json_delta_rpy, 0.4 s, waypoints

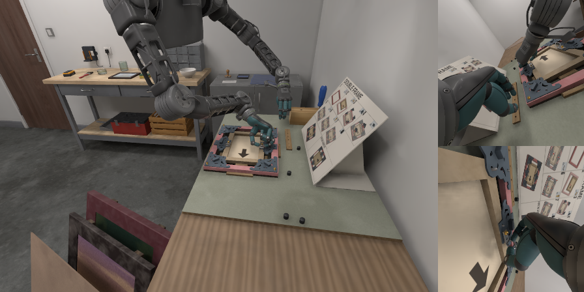R 419 -52 889, 23 -72 -65, 92 38 -9, 8, tips 17 30 107, 18 62 108, 7 45 63, -10 43 56. L 434 198 930, 13 -29 -95, -36 88 -32, 18, tips 15 -31 124, 24 -63 125, 6 -63 125, -10 -40 66. Base. Camera 646 -840 1392, -41 75 -52, 89 45 -5

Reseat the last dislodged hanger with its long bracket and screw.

{"right": {"position": {"x": -1.0, "y": -0.5, "z": -2.5}, "rotation": {"roll": 0.9, "pitch": -3.2, "yaw": 0.0}, "grip": 0.00, "thumb": {"thumb_x": -0.5, "thumb_y": 3.7, "thumb_z": -2.7}, "index": {"index_x": 0.7, "index_y": -5.5, "index_z": -2.6}, "middle": {"middle_x": 0.0, "middle_y": 0.1, "middle_z": 0.0}, "ring": {"ring_x": 0.0, "ring_y": -0.8, "ring_z": -0.4}}, "left": {"position": {"x": 0.1, "y": -0.1, "z": 0.0}, "grip": 0.18, "thumb": {"thumb_x": 0.0, "thumb_y": 0.7, "thumb_z": 0.1}, "index": {"index_x": 0.0, "index_y": 0.5, "index_z": 0.1}, "middle": {"middle_x": 0.0, "middle_y": 0.8, "middle_z": 0.0}, "ring": {"ring_x": 0.0, "ring_y": -0.2, "ring_z": 0.1}}, "base": {"forward": 0.0, "left": 0.2, "turn_left": 0.0}}
